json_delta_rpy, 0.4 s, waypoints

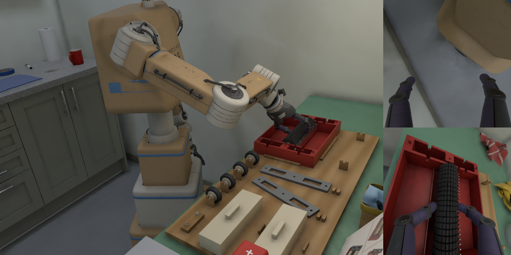R 498 -82 882, 56 30 -77, 79 -47 39, 38, tips 0 -28 145, 0 27 146. L 47 333 463, 9 0 -100, -76 -65 -6, 126, tips 0 75 146, 0 -74 147. Base. Camera 293 -1115 1409, -14 89 -43, 99 11 -9

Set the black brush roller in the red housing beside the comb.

{"right": {"position": {"x": 0.0, "y": 0.3, "z": -0.3}, "grip": 0.42, "thumb": {"thumb_x": 0.0, "thumb_y": -8.6, "thumb_z": 0.0}, "index": {"index_x": 0.0, "index_y": 9.5, "index_z": 0.1}}, "left": {"position": {"x": 0.0, "y": -0.2, "z": 0.1}, "rotation": {"roll": 0.1, "pitch": 0.0, "yaw": 0.0}, "thumb": {"thumb_x": 0.0, "thumb_y": 0.1, "thumb_z": 0.0}, "index": {"index_x": 0.0, "index_y": -0.1, "index_z": 0.0}}, "base": {"forward": 0.1, "left": 0.1, "turn_left": 0.0}}
